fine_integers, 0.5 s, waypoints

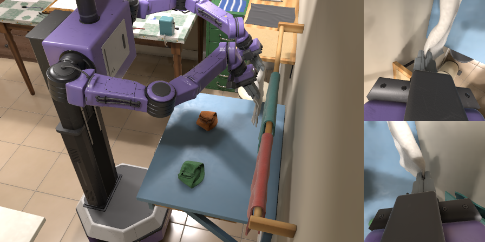R 630 93 1001, 57 0 -82, 82 -1 57, 5. L 629 276 1002, 57 0 -82, -82 -1 -57, 5. Base. Camera 648 -963 1865, -21 69 -70, 97 26 -3
62964,9332,100103,18786,18650,5868,522,62904,27602,100150,-18814,18692,-5838,507,0,0,0

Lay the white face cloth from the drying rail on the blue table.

67573,9284,92715,18720,18760,5886,574,67453,27635,92763,-18805,18675,-5863,444,1,0,3
